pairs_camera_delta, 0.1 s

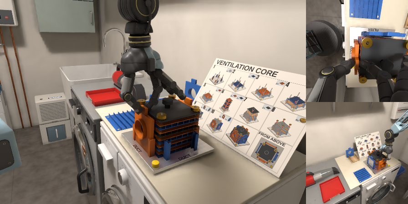R -29 11 610, 3 92 39, 86 -22 45, 11, tips 0 -18 176, 30 125 157, 0 17 178, -30 125 157. Base. Camera 402, 3 -93 -36

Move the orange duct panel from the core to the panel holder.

position x=+0 y=+1 z=+0 rotation rx=-0.1 ry=-0.1 rz=+0.1 grip=-8 thumb thumb_x=+0 thumb_y=+5 thumb_z=+0 index index_x=+0 index_y=+0 index_z=+0 middle middle_x=+0 middle_y=-4 middle_z=+0 ring ring_x=+0 ring_y=+1 ring_z=+0
